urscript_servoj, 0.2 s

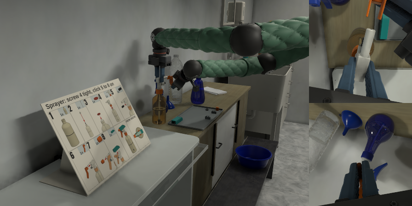R joints 61 -15 -69 55 -6 -100 49, 935 260 179, 67 -50 -55, 14 81 -56, 7. L joints 81 41 -83 70 -97 88 -73, 966 367 228, 0 -1 -100, -98 20 0, 17. Torso joints 774. Base. Camera 278 1684 535, 46 -84 -28, -88 -48 0
servoj([1.0668, -0.2554, -1.2018, 0.9593, -0.1111, -1.7439, 0.8559]) # right
rq_move(239) # right
servoj([1.4190, 0.7178, -1.4501, 1.2293, -1.6893, 1.5405, -1.2701]) # left
rq_move(216) # left
set_torso([0.774])
set_base([0.000, 0.000, 0.0000])

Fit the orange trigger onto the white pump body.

servoj([1.0611, -0.2607, -1.1999, 0.9541, -0.1284, -1.7323, 0.8965]) # right
rq_move(255) # right
servoj([1.4200, 0.7168, -1.4505, 1.2298, -1.6904, 1.5413, -1.2690]) # left
rq_move(255) # left
set_base([0.000, 0.000, 0.0001])
